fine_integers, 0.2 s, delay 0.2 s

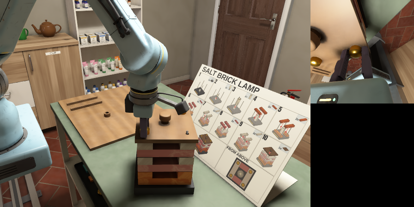R 380 -317 208, 0 0 -100, -64 -77 0, 29. Base. Camera 118 -741 544, 51 73 -46, 83 -56 2
38011,-31674,20818,-29504,10674,37,2851,0,0,0

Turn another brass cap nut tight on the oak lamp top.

38990,-32189,20883,-31361,-1410,47,3401,-1,14,0
